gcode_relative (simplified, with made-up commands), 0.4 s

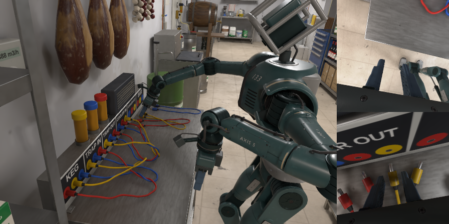R 646 -272 31, 44 1 -90, 0 -100 -1, 32. L 286 378 142, 14 0 -99, 1 -100 0, 32. Base. Camera 273 1003 647, 16 -90 -42, -98 -19 3

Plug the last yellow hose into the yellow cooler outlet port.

T1 G91 G1 X-0.2 Y-0.4 Z-16.2 A0.0 B-0.6 C0.2 S32.0
